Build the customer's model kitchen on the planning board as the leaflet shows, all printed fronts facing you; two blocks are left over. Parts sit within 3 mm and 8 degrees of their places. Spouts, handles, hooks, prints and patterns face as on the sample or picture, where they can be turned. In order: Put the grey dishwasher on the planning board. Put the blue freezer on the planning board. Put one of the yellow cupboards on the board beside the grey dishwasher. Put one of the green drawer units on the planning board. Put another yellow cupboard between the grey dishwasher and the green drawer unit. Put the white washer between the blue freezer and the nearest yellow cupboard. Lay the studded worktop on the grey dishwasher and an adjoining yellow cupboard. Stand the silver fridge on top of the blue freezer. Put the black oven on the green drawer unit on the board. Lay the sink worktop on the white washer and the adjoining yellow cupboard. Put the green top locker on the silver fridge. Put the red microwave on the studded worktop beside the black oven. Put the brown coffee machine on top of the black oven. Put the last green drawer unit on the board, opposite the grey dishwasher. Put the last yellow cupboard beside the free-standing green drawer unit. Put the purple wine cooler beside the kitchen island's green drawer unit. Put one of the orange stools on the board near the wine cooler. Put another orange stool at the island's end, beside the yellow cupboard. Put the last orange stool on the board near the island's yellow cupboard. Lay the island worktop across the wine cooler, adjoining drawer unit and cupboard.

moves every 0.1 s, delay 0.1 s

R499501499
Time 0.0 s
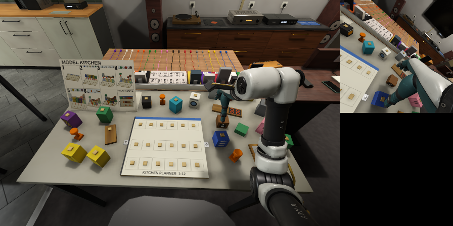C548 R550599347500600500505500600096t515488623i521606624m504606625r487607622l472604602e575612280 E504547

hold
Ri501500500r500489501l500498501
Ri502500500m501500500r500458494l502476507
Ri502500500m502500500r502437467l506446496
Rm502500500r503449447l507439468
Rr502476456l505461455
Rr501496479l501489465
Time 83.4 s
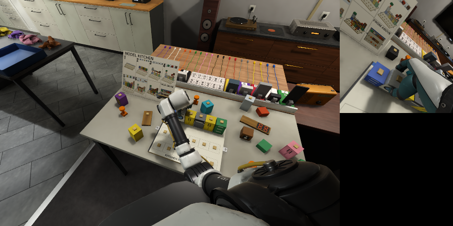C550 R516650380500600500534500594045t515518624i524578625m506578625r490542556l478542551e528627284 E476550

R499507499
R499506499
hold
R500503499
hold
hold
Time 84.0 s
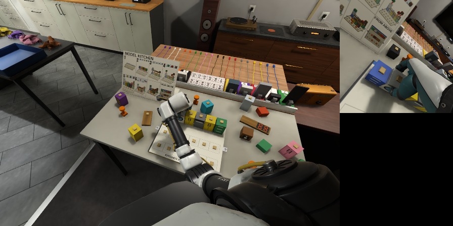C550 R516653380500600500534500594046t515517624i524578626m506578625r490542556l478542551e528627283 E476550

hold
R499502499t502517497i499491499m500491498
Rt500500501i500499500m500499500
R499501500t500498500i500502500m500502500
R499499500t500497500i500504500m500504500
R499494499t500491499i500509500m500509500r500499502l500499501
R499486499r501497503l501498505
R497476499500498500500t500495500i500503500m500502500r500499506l500498503
R494471500500495500500t500498500i500501500m500501500l501498505
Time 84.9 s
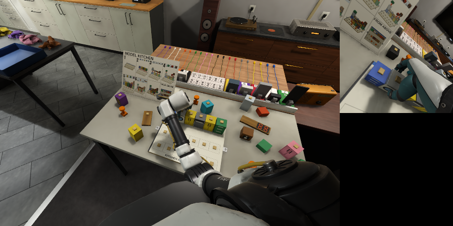C550 R516650380500600500534500594063t515508624i524586626m506586625r490541558l478541553e528627283 E476550

R489475500500489500500r500500503l500500503
R483486500500482500500r500500502
R477497501500476500500r500500502l500500502
R473504501500472500500r500500502l501499502
R472508501500470500500r500500502
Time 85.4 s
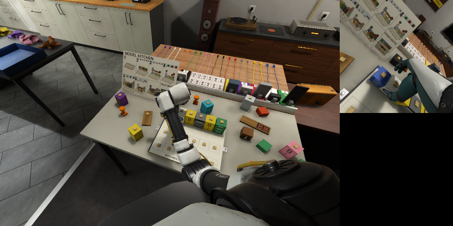C550 R508641381500600500506500600065t515507624i524587626m506587625r490540564l478540558e525626286 E476550

R471511501500469500500r500500502
R471512501500469500500
R471513501500470501500
R471512501500470501500
R471512501500469501500
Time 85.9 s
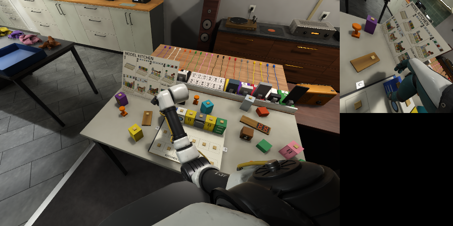C550 R495645381501600500459500591065t515507624i524587626m506587625r490540566l479539559e525625288 E476550

R471512501500469500500
R472512501500470500500
R471512501500469500500
R471512501500469501500
R471512501500470501500
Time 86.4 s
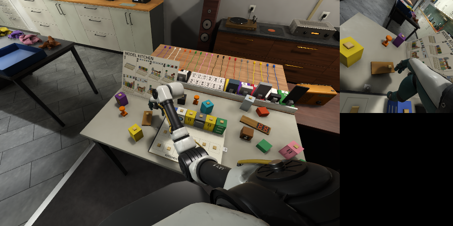C550 R480651382501600499417501556065t515507624i524587626m506587625r490540566l479539559e522620296 E476550

R472512500501470501500
R474512500501472500500
R478511500500477500500
R484507500500484500500
R490504499500490500500
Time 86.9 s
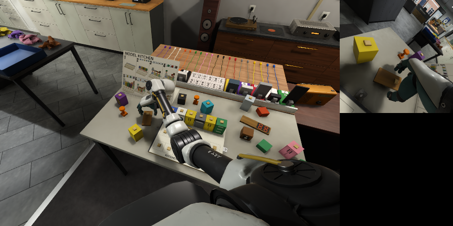C550 R467657382500600500401500510065t515507624i524587626m506587625r490540566l479539559e515609308 E476550

R496502499501495500500
R499501499
R500501499
hold
hold
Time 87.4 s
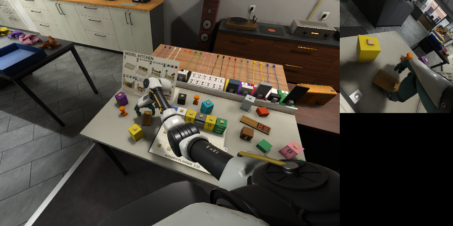C550 R465658382500600500400500501065t515507624i524587626m506587625r490540566l479539559e513605310 E476550

hold
R500507499
R500514499500500501500
R500521499
R500523499500500500500t500501500
R500518499t500507500i500498500m500497500r500500499
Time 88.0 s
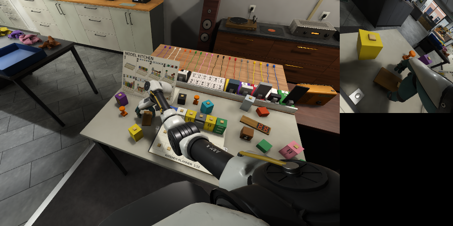C550 R465666382500600500400500501065t515507624i524587626m506587625r490540566l479539559e513604311 E476550

R500508499t500503500i500497500r500501500
Rt500509500i500496500m500496500r500500499l500500499
R500502499t500499500i500499500m500499500r500500501l500500501
hold
Rt500504500i500495500m500495500l500500501
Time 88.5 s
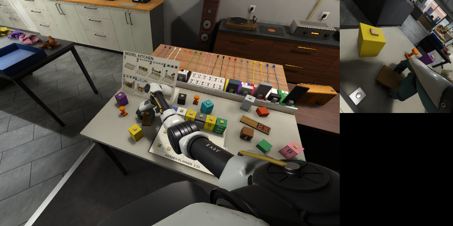C550 R465668382500600500400500501056t515513624i524583626m506584625r490540566l479539560e513604312 E476550

Rt500504500
Rm500495500
Rt500499500i500495500m500495500
Ri500495500m500501500
Ri500498500m500501500
